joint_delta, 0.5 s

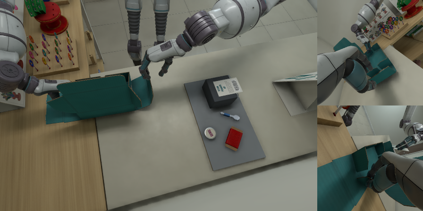R joints 60 47 -56 75 108 -72 -123, 723 -273 874, 40 26 -88, -56 83 0, 0, tips 22 48 153, 31 64 154, 7 66 154. L joints 54 48 -53 114 74 -52 -29, 601 68 976, 20 -14 -97, -23 95 -19, 37, tips 21 -29 153, 30 -86 155, 6 -86 155. Torso joints 547. Base. Camera 1036 75 1633, -40 2 -92, -4 100 4

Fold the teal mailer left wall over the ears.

R501499499498498501501501t504528488i498482492m500490495 L322531589447767705147507t501503500i500496500m500496500 T499 B500500500
